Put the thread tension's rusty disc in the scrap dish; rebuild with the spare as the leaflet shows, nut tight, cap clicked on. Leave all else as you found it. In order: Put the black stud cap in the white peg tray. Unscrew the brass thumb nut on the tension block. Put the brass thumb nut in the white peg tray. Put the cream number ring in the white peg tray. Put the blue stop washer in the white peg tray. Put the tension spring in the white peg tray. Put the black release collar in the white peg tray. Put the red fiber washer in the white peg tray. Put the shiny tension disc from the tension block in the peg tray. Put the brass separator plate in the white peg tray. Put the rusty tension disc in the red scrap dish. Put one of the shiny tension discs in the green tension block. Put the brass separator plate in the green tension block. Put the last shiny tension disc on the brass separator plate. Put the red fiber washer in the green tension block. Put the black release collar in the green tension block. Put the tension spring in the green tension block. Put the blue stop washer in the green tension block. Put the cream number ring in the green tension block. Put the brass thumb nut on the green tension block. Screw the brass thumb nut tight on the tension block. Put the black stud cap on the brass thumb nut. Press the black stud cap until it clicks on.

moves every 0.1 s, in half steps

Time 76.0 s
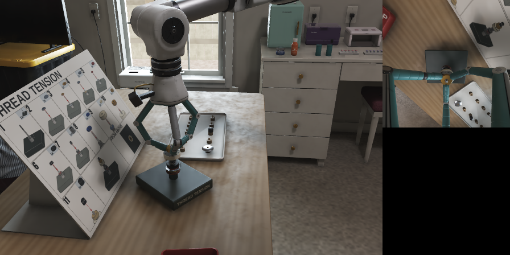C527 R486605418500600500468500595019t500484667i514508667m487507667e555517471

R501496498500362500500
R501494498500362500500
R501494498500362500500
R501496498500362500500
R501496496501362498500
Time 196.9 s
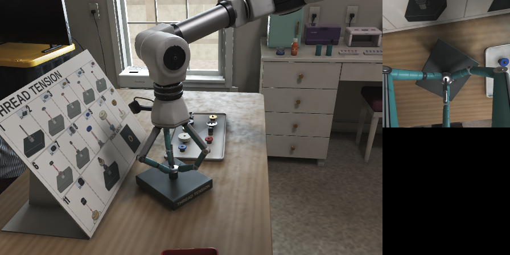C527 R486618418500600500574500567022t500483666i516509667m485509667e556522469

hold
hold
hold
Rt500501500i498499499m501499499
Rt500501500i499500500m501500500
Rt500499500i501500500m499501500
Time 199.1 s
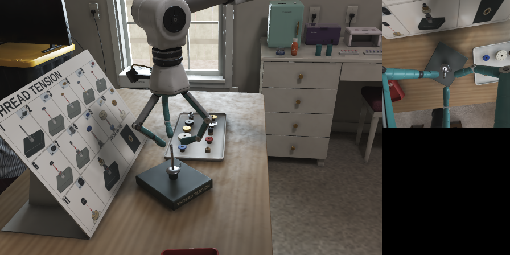C527 R486598420499600500574500568038t500475667i522513667m478513667e557513474

R534484593
R536504609
R539516613500498500500
R539518613500496500500
R541520614
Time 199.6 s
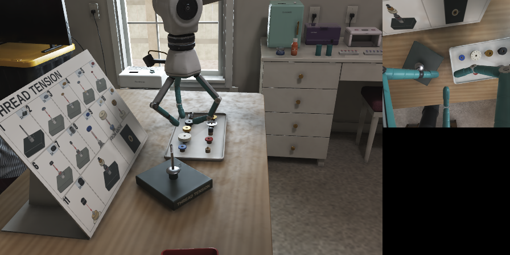C527 R493598441500600500573500569038t500475667i522513667m478513667e570512487

R539518613
R539518613500498500500
R539518613
R539518613500496500500
R539518613
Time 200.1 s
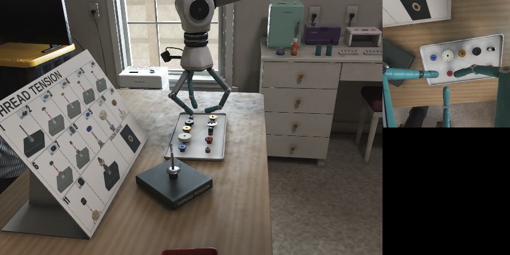C527 R501603466500600500571500570038t500475667i522513667m478513667e585512496

R539518613
R539518613502498501500
R538520615502498501500
R538526609
R533538597500498500500e525506508
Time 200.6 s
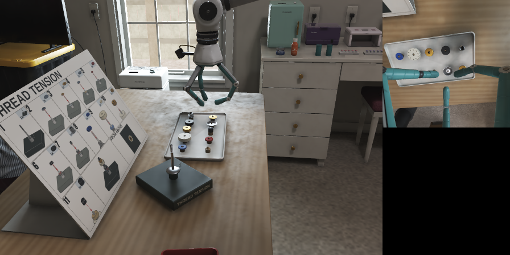C527 R510608494500600500570500571038t500475667i522513667m478513667e596513501

R526548575e516516502
R517556548502496501500e503520497
R510550523
R505538505502498501500
R502522499
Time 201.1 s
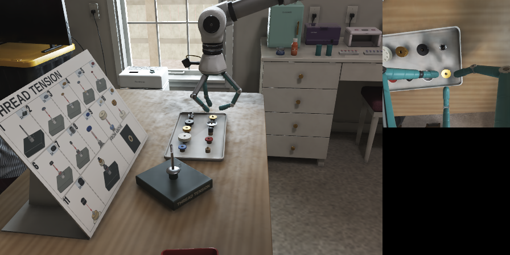C527 R513619505500600500569500573038t500475667i522513667m478513667e598516501

hold
hold
hold
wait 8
R501504496t500501500i499500500m501499500
R501514496t500504498i495497498m505497498
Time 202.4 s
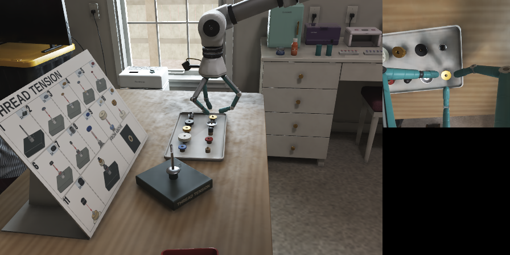C527 R513621505500600500569500573037t500475667i522513667m478512667e597517500

R501524496t500501500i499499500m501499500
R503526497t500504498i495497498m505497498
R503520497t500499501i501501501m499501501
R501510496m499501501
Ri502501502
